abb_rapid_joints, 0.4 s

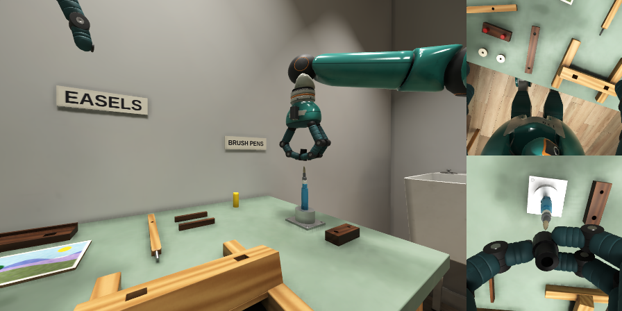R joints -32 91 74 110 102 -103 -156, 329 -509 165, 0 -1 -100, -99 14 0, 10, tips 0 -16 129, 12 14 131, -12 10 130. L joints 151 43 -83 82 -54 99 -15, 439 -15 326, 0 0 -100, 0 -100 0, 126, tips 0 75 145, 12 -74 147, -12 -74 147. Torso joints 384. Base. Camera 157 -66 180, 69 -73 -1, -73 -69 0
T_ROB_R: MoveAbsJ [-32.4,91.2,74.0,110.0,102.3,-103.2,-155.6], vmax, fine, tool0;
T_ROB_R: g_MoveTo 10.3;
T_ROB_R: Set_thumb [0.0,-15.6,129.3];
T_ROB_R: Set_index [11.5,13.9,131.0];
T_ROB_R: Set_middle [-11.5,9.9,130.3];
T_ROB_L: MoveAbsJ [151.4,42.6,-83.4,82.3,-53.7,99.4,-15.3], vmax, fine, tool0;
T_ROB_L: g_MoveTo 126.1;
T_ROB_L: Set_thumb [0.0,75.1,145.4];
T_ROB_L: Set_index [11.5,-74.0,146.6];
T_ROB_L: Set_middle [-11.5,-74.0,146.6];
Set_torso [383.9];
Set_base [0.0,0.0,0.0];

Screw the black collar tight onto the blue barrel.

T_ROB_R: MoveAbsJ [-32.4,90.6,74.1,109.6,101.7,-103.8,-156.6], vmax, fine, tool0;
T_ROB_R: g_MoveTo 0.0;
T_ROB_R: Set_thumb [0.0,-9.2,126.4];
T_ROB_R: Set_index [11.5,6.4,127.4];
T_ROB_R: Set_middle [-11.5,4.9,127.4];
